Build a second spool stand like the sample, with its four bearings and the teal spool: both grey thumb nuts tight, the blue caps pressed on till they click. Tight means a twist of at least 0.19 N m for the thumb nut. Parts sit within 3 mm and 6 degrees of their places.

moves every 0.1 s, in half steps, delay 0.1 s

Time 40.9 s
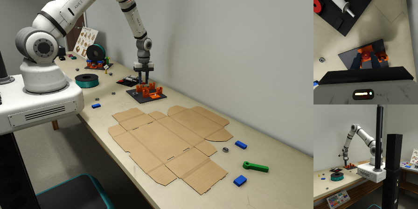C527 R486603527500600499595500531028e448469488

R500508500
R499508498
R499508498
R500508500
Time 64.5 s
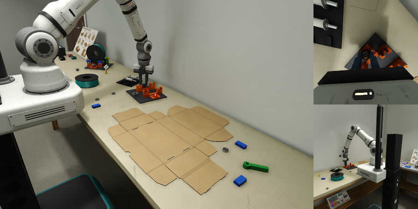C527 R486606527500600500596500472023e449471489

R501498502500612500500
R501498502500612500500
R503498501500612500500
R503498501500610500500
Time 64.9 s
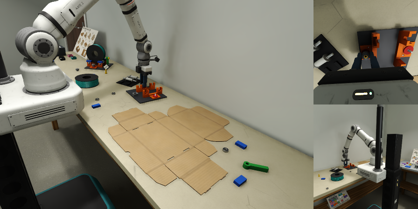C527 R486607527500600500547500412023e449471489

R503498501500610500500
R503498501500612500500
R503498501500612500500
R503498501500612500500
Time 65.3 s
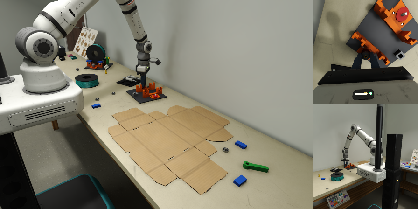C527 R486607527500600500470500405023e449471489

R503498501500612500500
R502498499500612500500
R502498499500612500500
R502498499500612500500
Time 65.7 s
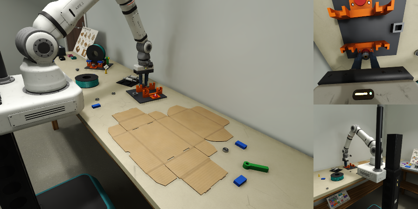C527 R486607527500600500411500454023e449471489

R502498499500610500500
R502498499500610500500
R502498499500604500500
R502498499500568500500
